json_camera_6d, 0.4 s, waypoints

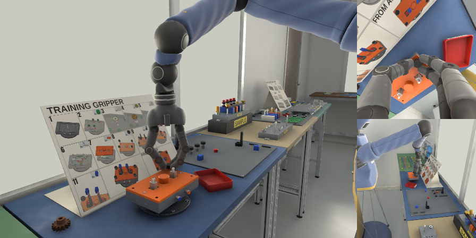R -30 130 730, 4 98 19, 99 -6 10, 9, tips 0 -17 176, 15 16 178, -15 14 177. Base. Camera 342, -1 -98 -19
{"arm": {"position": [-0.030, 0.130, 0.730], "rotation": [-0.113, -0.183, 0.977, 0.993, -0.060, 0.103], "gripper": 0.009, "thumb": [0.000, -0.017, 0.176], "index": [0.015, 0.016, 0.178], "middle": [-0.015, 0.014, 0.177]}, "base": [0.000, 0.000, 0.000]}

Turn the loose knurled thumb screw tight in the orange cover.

{"arm": {"position": [-0.029, 0.129, 0.733], "rotation": [0.638, -0.147, 0.756, 0.770, 0.082, -0.633], "gripper": 0.000, "thumb": [0.000, 0.003, 0.167], "index": [0.015, 0.000, 0.172], "middle": [-0.015, 0.001, 0.172]}, "base": [0.000, 0.000, -0.001]}
